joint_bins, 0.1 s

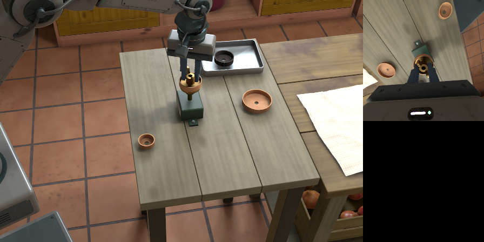R joints 19 34 15 81 -9 66 130, 626 -89 126, 0 0 -100, -73 68 1, 22. Torso joints 453. Camera 126 -851 934, 36 58 -73, 85 -52 1

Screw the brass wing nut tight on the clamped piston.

126 128 125 128 130 128 139 36 128
